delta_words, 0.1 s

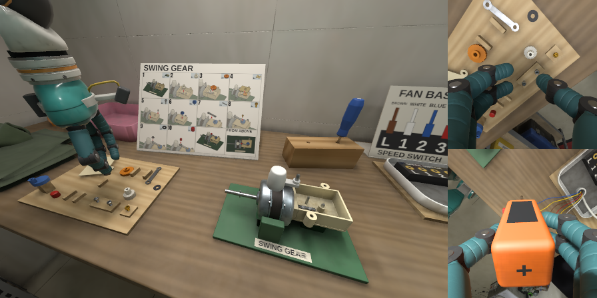R 352 -39 105, 0 100 -1, 80 0 60, 36, tips 0 -26 145, 12 27 146, -12 26 147. L -233 176 239, 1 100 6, 45 5 -89, 25, tips 0 24 146, 12 -18 146, -12 -18 146. Base. Head 5 32. Camera 288, 0 53 85, 100 0 0

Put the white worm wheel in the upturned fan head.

R up 1 close 15t500530487i500475492m500475492 L right 7 down 19 near 5 tipnear 3 cw 5 tipleft 1 close 15t500489496i500511497m500511497 E500500
